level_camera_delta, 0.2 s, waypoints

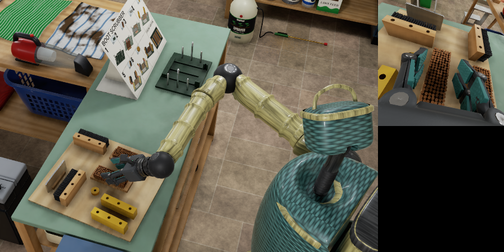R -196 1340 969, -74 59 30, 38 0 93, 61. Camera 1417, 4 75 66, 100 -5 0

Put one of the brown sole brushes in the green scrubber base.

R499521501500499500500
